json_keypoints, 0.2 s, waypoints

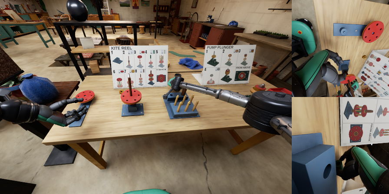R 734 -295 796, 28 -65 -71, 91 41 -1, 10, tips 15 29 124, 16 64 125, 6 44 69, -10 40 61, -21 39 55. L 479 239 932, 67 -73 -13, 9 -10 99, 32, tips 15 -24 124, 24 -70 126, 6 -71 125, -10 -40 66, -22 -39 59. Base. Head -5 32. Camera 170 -8 1247, 73 -7 -68, -9 -100 2
{"right": {"points": [700.7, -217.4, 881.5, 720.5, -301.1, 796.5, 747.8, -288.9, 796.2], "thumb": [15.0, 29.0, 123.9], "index": [16.4, 64.3, 125.2], "middle": [6.0, 43.5, 69.1], "ring": [-9.8, 39.9, 61.0], "little": [-20.9, 39.4, 55.3]}, "left": {"points": [397.6, 325.8, 948.6, 480.8, 236.1, 958.0, 476.2, 241.3, 906.8], "thumb": [15.5, -23.7, 123.8], "index": [24.0, -70.0, 125.6], "middle": [6.2, -70.6, 124.9], "ring": [-10.0, -40.4, 65.7], "little": [-21.7, -38.8, 59.3]}, "base": [0.0, 0.0, 0.000], "head": [-0.087, 0.560]}

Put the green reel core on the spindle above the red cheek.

{"right": {"points": [701.2, -217.5, 881.9, 725.7, -299.1, 796.9, 744.1, -291.2, 796.9], "thumb": [16.1, 44.0, 119.6], "index": [17.5, 48.7, 120.4], "middle": [6.0, 43.5, 66.1], "ring": [-9.8, 39.9, 58.0], "little": [-20.9, 39.5, 53.3]}, "left": {"points": [397.8, 326.0, 947.8, 480.5, 235.9, 957.5, 476.1, 240.8, 907.1], "thumb": [15.7, -24.1, 123.8], "index": [23.9, -69.8, 125.6], "middle": [6.2, -69.8, 124.8], "ring": [-10.0, -39.7, 65.2], "little": [-21.5, -38.8, 59.1]}, "head": [-0.084, 0.558]}
